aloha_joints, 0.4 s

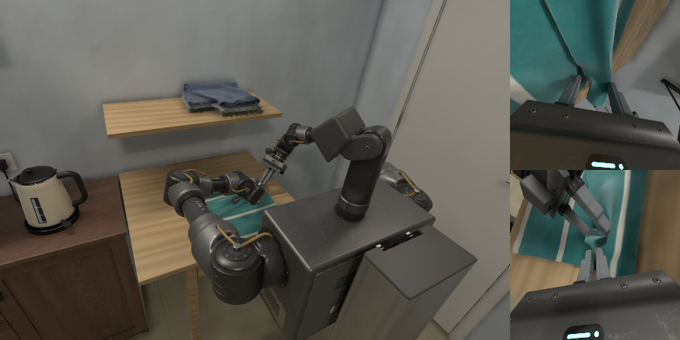R joints 96 19 -120 56 -44 56 -147, 644 -138 880, -18 62 -76, 93 36 7, 6. L joints 84 8 -105 94 -30 -49 51, 631 -80 858, 72 -41 -56, 61 0 79, 50. Torso joints 660. Base. Camera -255 422 1623, 73 -41 -54, -45 -89 7
[1.463, 0.134, -1.838, 1.642, -0.526, -0.863, 0.888, 0.45, 1.683, 0.339, -2.097, 0.980, -0.763, 0.970, -2.570, 0.06, 0.660, 0.000, 0.000, 0.000]

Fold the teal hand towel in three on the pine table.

[1.479, 0.133, -1.806, 1.639, -0.570, -0.849, 0.905, 0.45, 1.684, 0.338, -2.098, 0.980, -0.763, 0.971, -2.571, 0.06, 0.660, 0.000, 0.000, 0.000]
